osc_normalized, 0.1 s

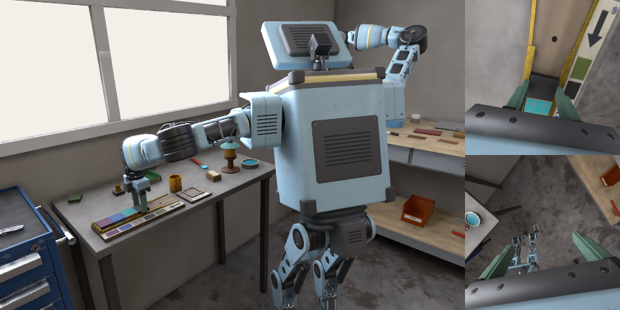R 398 -312 415, 0 0 -100, 0 -100 0, 110. L 119 684 37, 0 0 -100, -86 -50 0, 49. Base. Camera -920 588 584, 91 -24 -34, -26 -97 -3

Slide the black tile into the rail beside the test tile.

[0.000, 0.000, 0.000, 0.000, 0.000, 0.000, -1.00, 0.009, -0.002, 0.000, 0.000, 0.000, 0.000, -0.13, 0.000, 0.000, 0.000]
